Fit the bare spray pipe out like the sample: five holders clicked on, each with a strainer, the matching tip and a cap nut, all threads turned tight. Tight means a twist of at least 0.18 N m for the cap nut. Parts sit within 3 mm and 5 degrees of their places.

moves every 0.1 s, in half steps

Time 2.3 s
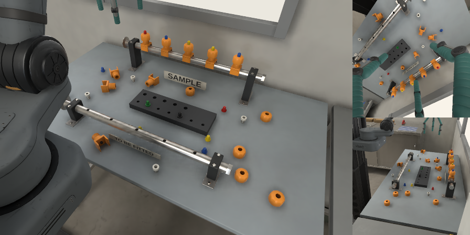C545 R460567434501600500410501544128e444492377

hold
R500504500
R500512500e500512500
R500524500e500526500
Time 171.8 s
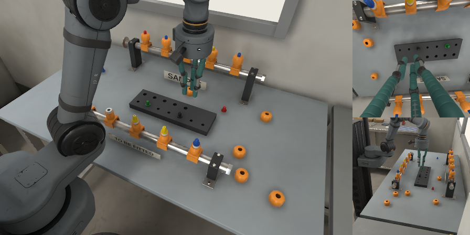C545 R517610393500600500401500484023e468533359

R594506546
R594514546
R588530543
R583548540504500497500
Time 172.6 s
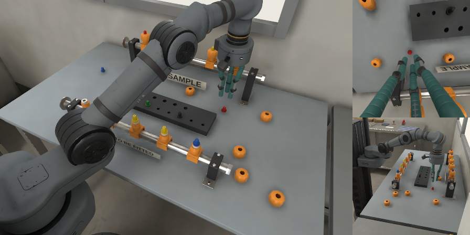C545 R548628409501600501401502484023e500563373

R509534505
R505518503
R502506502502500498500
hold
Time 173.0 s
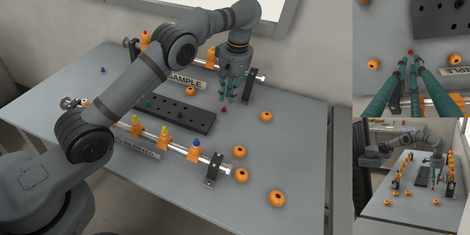C545 R550633409502600502401503484023e500563374

hold
R500500500
hold
hold
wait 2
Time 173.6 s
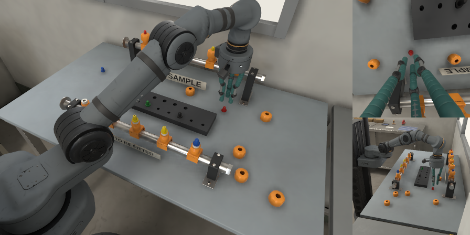C545 R550633409503600503401503484023e500562373

R497504496
R497508490
R497516490
R497526492
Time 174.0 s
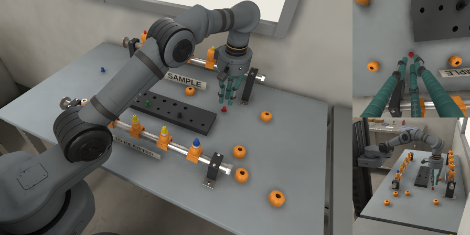C545 R549635408503600503401503484023e498560373

R497532494
R498532498
R502526500
R500520502500500500486
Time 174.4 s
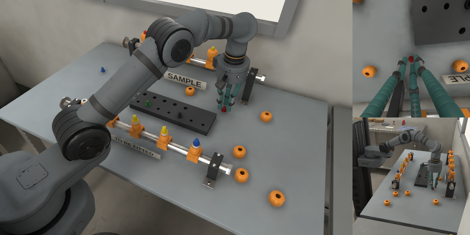C545 R549641407503600503401503484023e498561373

R500512502
R500506500
hold
hold
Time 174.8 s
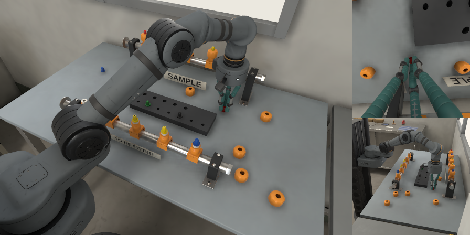C545 R549643407503600503401503484011e498561373

hold
R500490500
R500474500
R500448500
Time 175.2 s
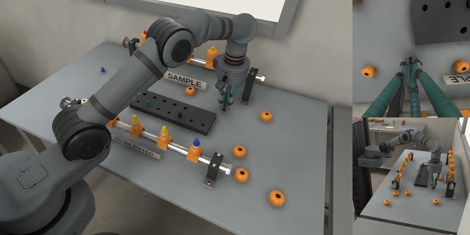C545 R549640407503600503401503484011e498560373

R494424499
R475416498
R455416497
R432422494498498502500
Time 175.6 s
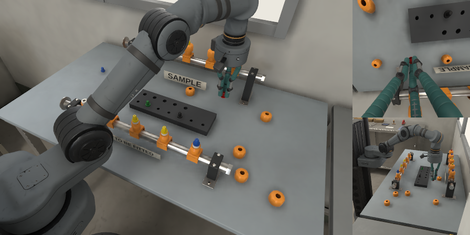C545 R544623407503600503401504484011e494553370

R414432493e426438491
R401450491
R394466492
R391482488
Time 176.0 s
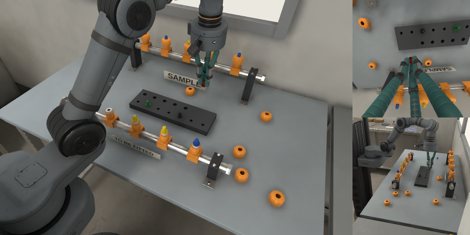C545 R523611405503600503401503483011e475539367

R389494489496500503500
R387500489
R387500489
R387500489
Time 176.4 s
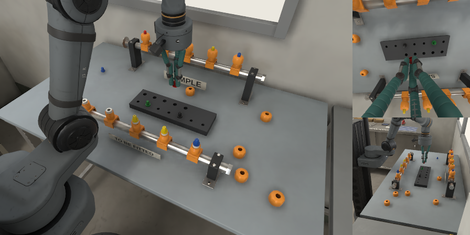C545 R499610403503600502402503483011e454530361

R387500489
R387502491497502505500
R389502491
R389500489
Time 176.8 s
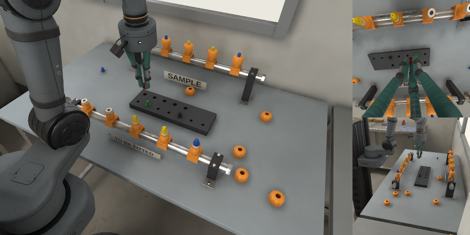C545 R475610401502600501401502484011e437526354

R387500489
R389500491
R389500491
R393500490496500503500
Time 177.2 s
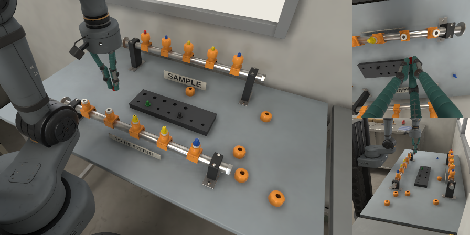C545 R450610399502600501401502484011e423526346

R399500489
R416500493e463502481
R437500496e472500488
R463500498501500504500e487500494
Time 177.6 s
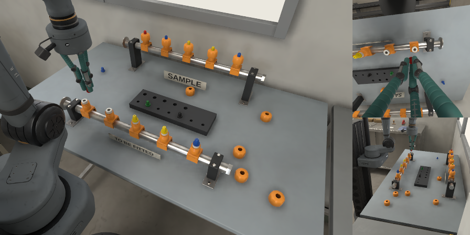C545 R431610397501600500401501484011e414526341

R484500498
hold
hold
hold
hold
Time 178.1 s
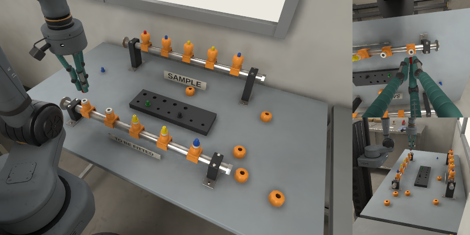C545 R429610397500600500401500484011e414526341

hold
hold
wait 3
R497506496
R493510491
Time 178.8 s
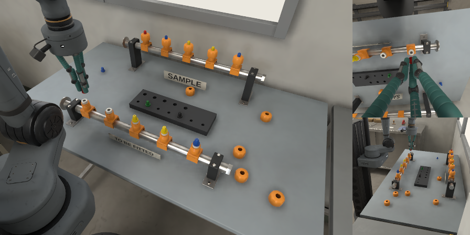C545 R429611397500600500401500484011e414526341

R490518487
R490526487
R495524491498500500500
R499518496
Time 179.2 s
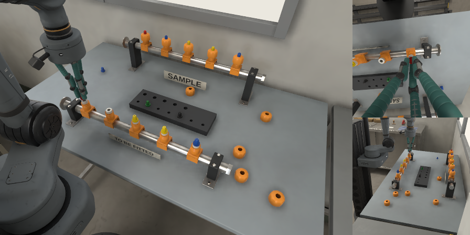C545 R427616394500600500401500484011e413526339

R500514500
R500512500
hold
R500504500
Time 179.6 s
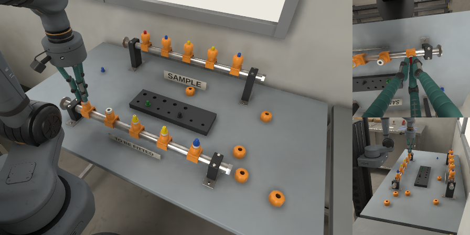C545 R427617394500600500401500484011e413526340

hold
hold
hold
R500504500500500500512
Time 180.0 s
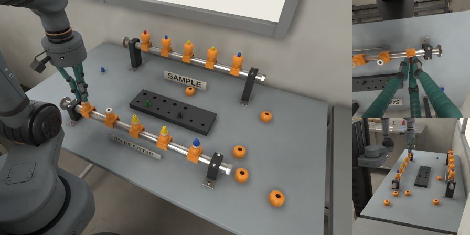C545 R427617394500600500401500484011e413526340

hold
hold
hold
hold
hold
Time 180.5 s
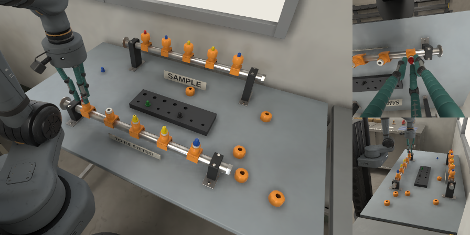C545 R427618394500600500401500484023e413526340

R500492500
R500482500
R500472512
R497466533
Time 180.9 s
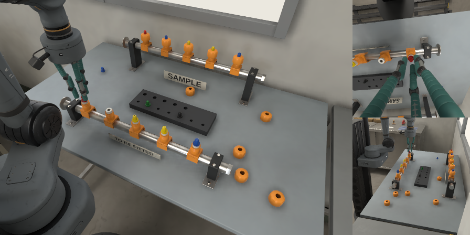C545 R427614395500600500401500484023e413526340

R495472559502498500500
R491488584
R489498601504500499500
R490502607
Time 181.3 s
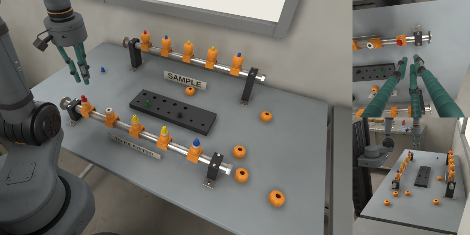C545 R425610412500600501401501483023e415526354

R492500606506500501500
R492500606
R490500607506500501500
R490502609506500501500
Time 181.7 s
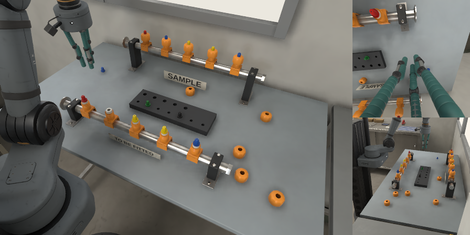C545 R424610436500600503401501483023e417531375

R492504608506500501500
R492510606506500501500
R492524602506500499500
R491544599506500499500
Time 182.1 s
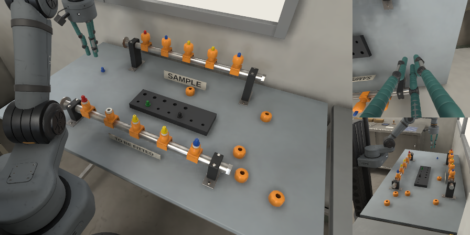C545 R422613459500600505401501484023e419545396

R493560588506500501500
R497568573506500501500
R498564551
R496554529
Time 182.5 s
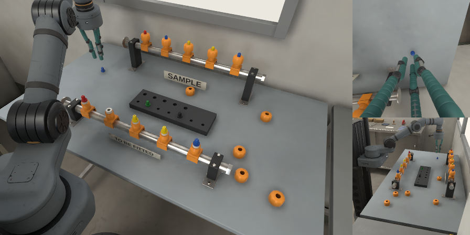C545 R421627474500600507401501484023e419562410

R498538514
R501520506
R502508502
hold
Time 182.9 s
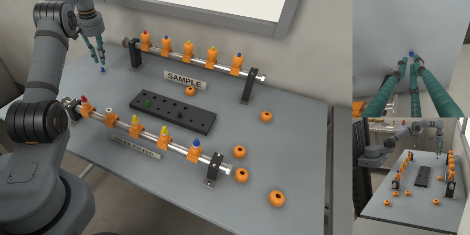C545 R421633475500600508401501484023e419563411

hold
hold
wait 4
R498504498
R495508495
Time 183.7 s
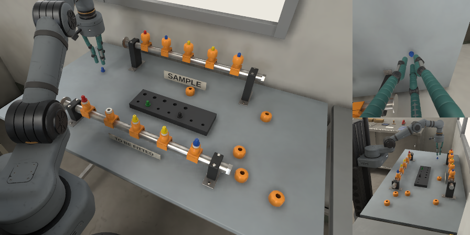C545 R420633475500600508401501484023e419562410

R495518497
R498526500
R501532504
R501532504
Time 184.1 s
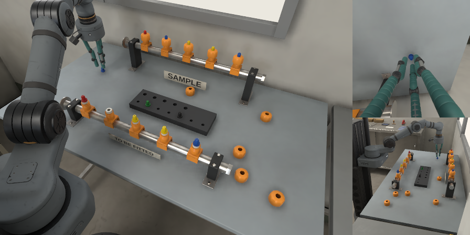C545 R420638475500600508401501484023e418562410

R500528502
R498520502502500500486
R500512500
R500504500
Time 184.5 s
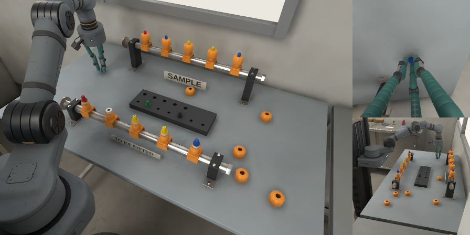C545 R420643475500600509401502483016e418563410

hold
hold
R500490500
R500474500
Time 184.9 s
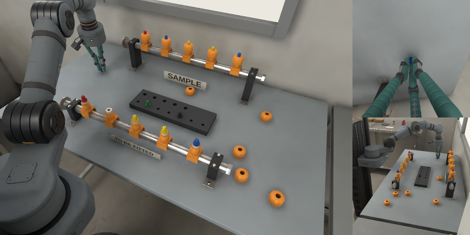C545 R420642476500600509401502484011e418562410

R502450500
R503428495
R507418477
R515418455
